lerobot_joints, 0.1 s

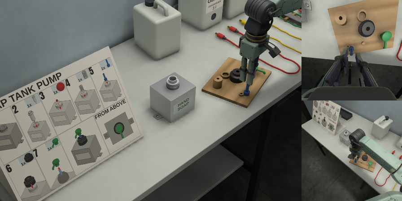R joints 38 104 -75 121 -70 95 -99, 576 165 93, 0 0 -100, 9 -100 0, 21. Torso joints 578. Camera -77 1159 1001, 57 -49 -66, -66 -75 -2
{"j1.pos": 38.4, "j2.pos": 104.3, "j3.pos": -74.7, "j4.pos": 121.5, "j5.pos": -69.7, "j6.pos": 95.2, "j7.pos": -99.5, "grip.pos": 18, "t1.pos": 578.3}

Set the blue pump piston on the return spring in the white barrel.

{"j1.pos": 38.5, "j2.pos": 102.8, "j3.pos": -77.1, "j4.pos": 122.9, "j5.pos": -72.2, "j6.pos": 93.6, "j7.pos": -99.0, "grip.pos": 18, "t1.pos": 578.2}
